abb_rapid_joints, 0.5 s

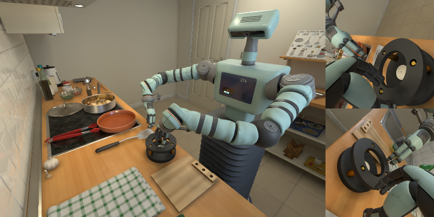R joints 50 64 -42 104 106 -68 -17, 500 -206 1008, 21 -5 -98, 27 96 1, 37, tips 13 14 104, 17 64 105, 3 64 105. L joints 73 22 -51 67 113 -82 -38, 534 -50 1006, 21 -5 -98, 29 96 1, 37, tips 12 -14 104, 18 -64 105, 4 -64 105. Torso joints 304. Base. Camera 839 404 1437, -52 -74 -44, -82 58 -1
T_ROB_R: MoveAbsJ [49.8,64.3,-41.9,104.4,106.1,-68.2,-17.5], vmax, fine, tool0;
T_ROB_R: g_MoveTo 37.3;
T_ROB_R: Set_thumb [12.5,14.2,104.2];
T_ROB_R: Set_index [17.2,63.8,105.1];
T_ROB_R: Set_middle [3.4,64.4,105.4];
T_ROB_L: MoveAbsJ [73.3,21.7,-51.3,67.0,113.2,-82.1,-37.6], vmax, fine, tool0;
T_ROB_L: g_MoveTo 37.4;
T_ROB_L: Set_thumb [12.3,-14.1,104.4];
T_ROB_L: Set_index [17.5,-63.9,105.1];
T_ROB_L: Set_middle [3.7,-64.3,105.3];
Set_torso [304.5];
Set_base [0.0,0.0,0.0];

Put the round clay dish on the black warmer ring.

T_ROB_R: MoveAbsJ [48.0,65.4,-35.4,85.8,124.8,-78.1,-49.7], vmax, fine, tool0;
T_ROB_R: g_MoveTo 37.2;
T_ROB_R: Set_thumb [12.6,14.3,104.2];
T_ROB_R: Set_index [17.2,63.6,105.1];
T_ROB_R: Set_middle [3.4,64.2,105.4];
T_ROB_L: MoveAbsJ [73.8,20.9,-53.5,70.5,98.5,-71.1,-26.6], vmax, fine, tool0;
T_ROB_L: g_MoveTo 37.5;
T_ROB_L: Set_thumb [12.4,-14.2,104.5];
T_ROB_L: Set_index [17.5,-63.8,105.1];
T_ROB_L: Set_middle [3.7,-64.4,105.3];
Set_base [0.0,-0.2,0.0];
